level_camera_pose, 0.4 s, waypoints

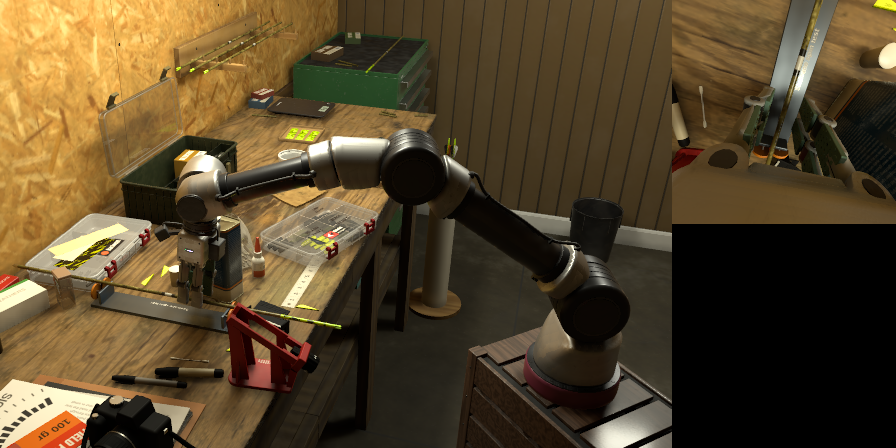R -264 783 1221, -13 99 3, 28 0 96, 35. Camera 852, 1 46 89, 100 -2 0
R434696555487599503528500596035

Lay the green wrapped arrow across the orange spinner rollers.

R438673551486599504528500596065
